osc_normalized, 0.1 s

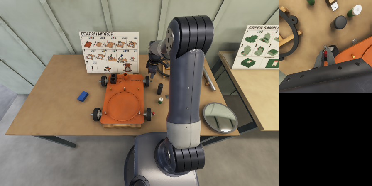R 549 64 103, -1 0 -100, -97 26 1, 12. Base. Head 0 57. Camera 11 153 716, 54 0 -84, 0 -100 0

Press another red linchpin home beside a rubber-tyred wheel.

[0.002, -0.001, -0.003, -0.001, 0.001, 0.006, 0.99, 0.000, 0.000, 0.000, 0.000, 0.000]
